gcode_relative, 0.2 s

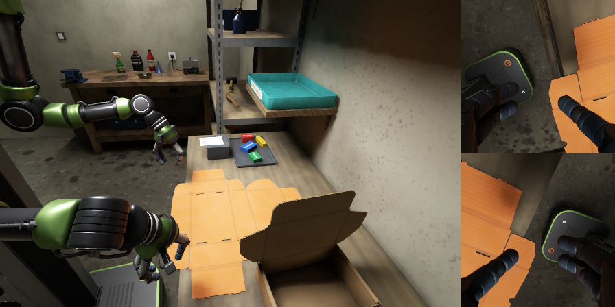R 376 -252 102, 1 8 -100, -91 -41 -4, 43, tips 0 -31 145, 12 30 147, -12 30 147. L 390 175 104, 1 -6 -100, 88 -48 4, 43, tips 0 31 145, 12 -30 147, -12 -30 147. Base. Camera 451 -558 599, 21 81 -55, 97 -24 1

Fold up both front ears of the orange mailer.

T1 G91 G1 X3.2 Y4.5 Z-0.1 A-0.2 B0.1 C0.0 S43.7
T2 G91 G1 X3.2 Y4.5 Z-2.2 A-0.3 B0.2 C0.0 S43.9
M100 (base) 15.5 26.8 -3.3
